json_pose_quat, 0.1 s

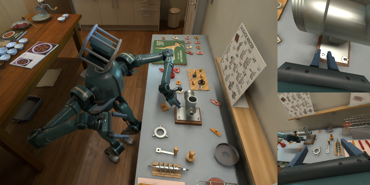R 431 -240 371, 66 64 -40, 70 -72 0, 110. L 494 260 79, 49 30 -82, 52 -85 0, 21. Base. Camera 806 -557 1118, -45 52 -73, 79 61 -5
{"right": {"position": [0.431, -0.240, 0.371], "rotation": [0.207, -0.776, -0.315, -0.506], "gripper": 0.110}, "left": {"position": [0.494, 0.260, 0.079], "rotation": [0.079, -0.918, -0.259, -0.290], "gripper": 0.021}, "base": [0.000, 0.000, 0.000]}

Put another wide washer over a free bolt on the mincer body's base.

{"right": {"position": [0.432, -0.240, 0.371]}, "left": {"position": [0.494, 0.260, 0.073], "rotation": [0.079, -0.918, -0.259, -0.291], "gripper": 0.018}}
